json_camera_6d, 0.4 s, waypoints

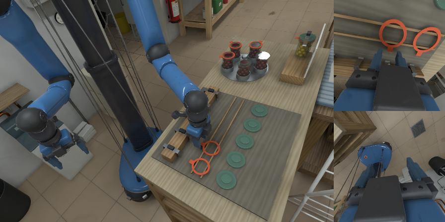R -354 174 735, 19 66 73, -84 49 -23, 94. L 134 118 790, 18 66 73, -57 68 -47, 40. Base. Camera 719, -19 -66 -73
{"right": {"position": [-0.354, 0.174, 0.735], "rotation": [0.508, 0.568, -0.648, -0.841, 0.490, -0.231], "gripper": 0.094}, "left": {"position": [0.134, 0.118, 0.790], "rotation": [0.804, 0.326, -0.498, -0.566, 0.676, -0.471], "gripper": 0.040}, "base": [0.000, 0.000, 0.000]}

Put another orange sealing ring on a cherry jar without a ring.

{"right": {"position": [-0.355, 0.175, 0.735], "rotation": [0.508, 0.568, -0.648, -0.841, 0.490, -0.230], "gripper": 0.094}, "left": {"position": [0.136, 0.125, 0.797], "rotation": [0.803, 0.326, -0.499, -0.567, 0.675, -0.471], "gripper": 0.040}, "base": [0.000, 0.000, 0.000]}
